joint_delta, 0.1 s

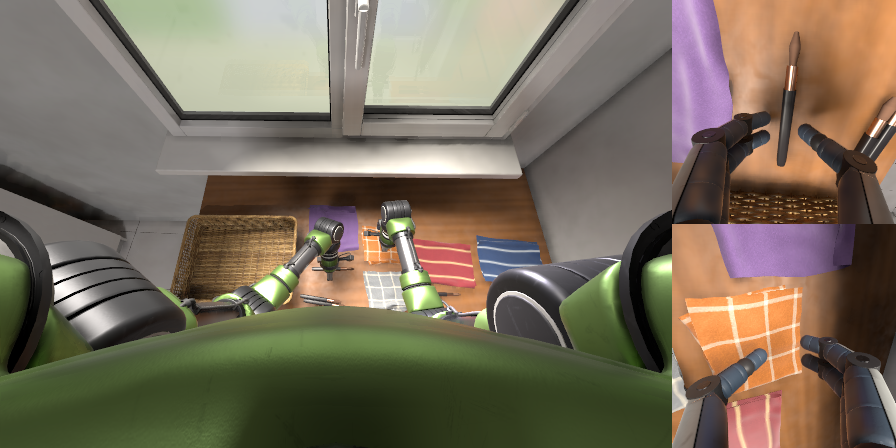R joints -7 -9 91 2 -102 7, 404 -181 85, 34 0 -94, 94 1 34, 36, tips 0 -27 145, 12 26 146, -12 26 147. L joints -36 -2 74 23 -105 35, 288 22 39, 0 0 -100, -100 0 0, 30, tips 0 24 146, 12 -23 146, -12 -22 147. Torso joints 786. Base. Head 0 69. Camera 88 -1 1016, 36 0 -93, 0 -100 0

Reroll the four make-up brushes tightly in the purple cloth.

R500500500500500500501t500500500i500500500m500500500 L501510463497525488501t500500500i500500501m500500500
